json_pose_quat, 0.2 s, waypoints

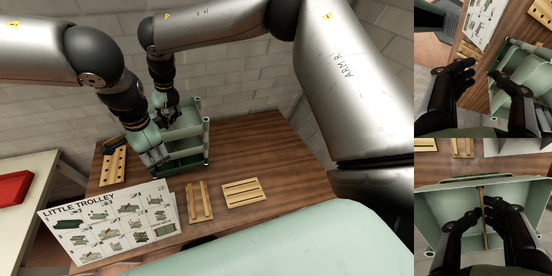R 582 1 386, -1 11 -99, 0 99 11, 0, tips 0 -9 144, 23 7 146, 0 7 146, -23 7 146. L 414 59 419, 0 0 -100, 94 34 0, 30, tips 0 25 145, 23 -23 146, 0 -23 146, -23 -23 147. Base. Camera 128 -21 831, 59 -17 -79, -28 -96 0
{"right": {"position": [0.582, 0.001, 0.386], "rotation": [0.006, -0.001, -0.999, -0.053], "gripper": 0.000, "thumb": [0.000, -0.009, 0.144], "index": [0.023, 0.007, 0.146], "middle": [0.000, 0.007, 0.146], "ring": [-0.023, 0.007, 0.146]}, "left": {"position": [0.414, 0.059, 0.419], "rotation": [0.002, 0.573, 0.820, -0.001], "gripper": 0.030, "thumb": [0.000, 0.025, 0.145], "index": [0.023, -0.023, 0.146], "middle": [0.000, -0.023, 0.146], "ring": [-0.023, -0.023, 0.147]}, "base": [0.000, 0.000, 0.000]}

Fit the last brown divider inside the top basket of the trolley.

{"right": {"position": [0.582, 0.001, 0.375], "rotation": [0.005, -0.001, -0.999, -0.054], "gripper": 0.001, "thumb": [0.000, 0.001, 0.139], "index": [0.023, 0.002, 0.144], "middle": [0.000, 0.000, 0.143], "ring": [-0.023, 0.002, 0.144]}, "left": {"rotation": [0.001, 0.573, 0.820, -0.001]}}
